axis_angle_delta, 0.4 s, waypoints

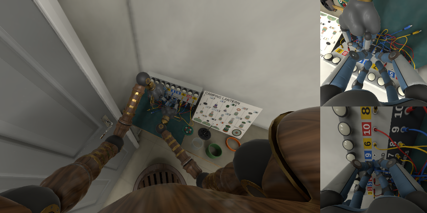R 658 -242 164, 82 -58 0, 41 57 -71, 0, tips 0 -10 177, 13 -1 177, 1 10 179, -7 -1 177. L 653 -137 248, 17 -46 -87, -34 80 -49, 19, tips 0 19 179, 20 0 179, 0 -19 179, -20 0 179. Base. Head -10 54. Camera 107 -14 904, 57 -11 -81, -18 -98 0

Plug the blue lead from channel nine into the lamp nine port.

right position: 2.2 -1.6 -0.4; rotation: 0.32 0.24 -0.92 1.0; gripper: 0.0; thumb: 0.0 1.2 -0.7; index: -1.8 0.1 -1.1; middle: -0.1 -2.3 -1.5; ring: 1.9 0.1 -1.3
left position: 0.2 0.5 0.5; rotation: 0.27 -0.61 -0.75 11.4; thumb: 0.0 0.0 0.0; index: 0.0 -0.1 0.0; middle: 0.0 0.0 0.0; ring: 0.0 0.0 0.0
base: 0.0 0.0 0.0
head: 0.0 -0.1
